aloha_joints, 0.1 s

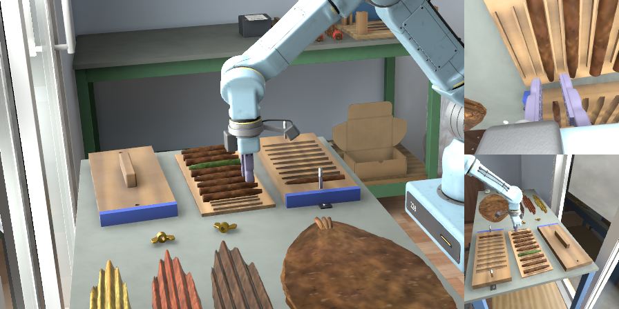R joints -11 33 -5 96 -12 60 -16, 581 67 60, -2 1 -100, 5 -100 -1, 23. Torso joints 396. Camera 813 1495 627, -13 -93 -34, -99 16 -5
[-0.190, 0.577, -0.095, 1.682, -0.206, 1.055, -0.272, 0.32, 0.396]

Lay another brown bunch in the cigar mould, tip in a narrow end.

[-0.180, 0.619, -0.090, 1.604, -0.214, 1.084, -0.291, 0.32, 0.396]
